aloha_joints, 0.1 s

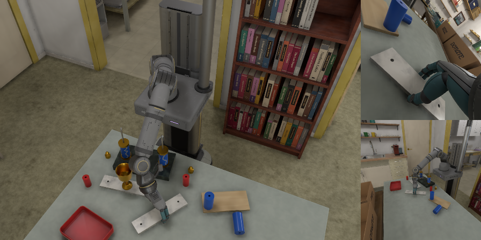R joints -32 58 -24 72 73 41 -88, 584 245 815, 1 0 -100, 53 85 0, 53, tips 12 7 105, 18 71 105, 3 72 105. Torso joints 529. Base. Camera 1100 560 1954, -63 -28 -73, -41 91 0
[-0.558, 1.020, -0.411, 1.265, 1.278, 0.711, -1.540, 0.65, 0.012, 0.007, 0.105, 0.018, 0.071, 0.105, 0.003, 0.072, 0.105, 0.529, 0.000, 0.000, 0.000]

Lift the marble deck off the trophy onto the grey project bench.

[-0.559, 0.937, -0.427, 1.322, 1.249, 0.755, -1.509, 0.72, 0.012, 0.002, 0.105, 0.018, 0.075, 0.105, 0.003, 0.076, 0.105, 0.529, 0.000, 0.000, 0.000]
